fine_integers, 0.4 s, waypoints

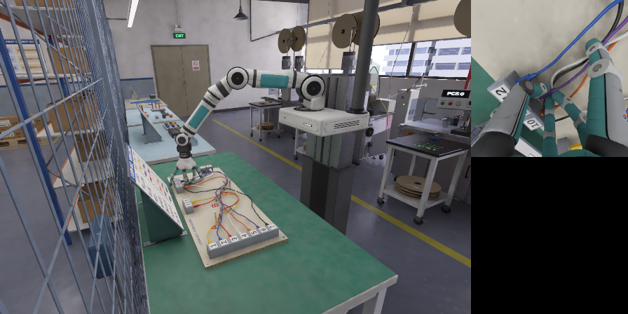R 655 -242 842, 0 0 -100, -14 99 0, 8, tips 0 -12 145, 90 -29 145, 7 10 145, -7 10 145, -89 -29 145. Base. Camera 883 987 1443, -36 -86 -36, -92 40 -4
65454,-24174,84173,2218,-31321,42,808,0,-1197,14535,8962,-2882,14534,707,976,14506,-669,1008,14541,-8935,-2880,14458,0,0,0

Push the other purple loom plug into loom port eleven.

66794,-24105,84173,2247,-31323,44,519,0,1037,12955,8959,-2872,14539,-458,-640,13195,508,-692,13176,-8944,-2882,14450,-3,5,7
